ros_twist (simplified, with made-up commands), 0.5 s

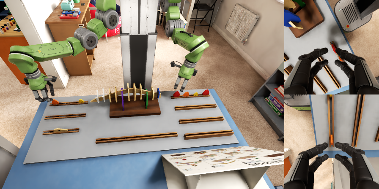R 403 -537 82, 0 0 -100, 100 0 0, 17, tips 18 -17 147, 18 17 147, -18 16 147, -18 -17 147. L 414 186 115, 0 -11 -99, -85 52 -6, 18, tips 18 17 147, 18 -17 147, -18 -17 146, -18 17 147. Base. Camera 987 -115 698, -67 10 -74, 11 99 4

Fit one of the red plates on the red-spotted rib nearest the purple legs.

right_twist: {linear: {x: 0.000, y: 0.000, z: 0.000}, angular: {x: 0.00, y: 0.00, z: 0.00}}
right_gripper: {position: 0.018}
right_thumb: {thumb_x: 0.000, thumb_y: 0.000, thumb_z: 0.000}
right_index: {index_x: 0.000, index_y: 0.000, index_z: 0.000}
right_middle: {middle_x: 0.000, middle_y: 0.000, middle_z: 0.000}
right_ring: {ring_x: 0.000, ring_y: 0.000, ring_z: 0.000}
left_twist: {linear: {x: -0.011, y: 0.024, z: -0.010}, angular: {x: 0.12, y: 0.05, z: 0.67}}
left_gripper: {position: 0.019}
left_thumb: {thumb_x: 0.000, thumb_y: 0.000, thumb_z: 0.000}
left_index: {index_x: 0.000, index_y: 0.000, index_z: 0.000}
left_middle: {middle_x: 0.000, middle_y: 0.000, middle_z: 0.000}
left_ring: {ring_x: 0.000, ring_y: 0.000, ring_z: 0.000}
cmd_vel: {linear: {x: 0.000, y: 0.000}, angular: {z: 0.000}}
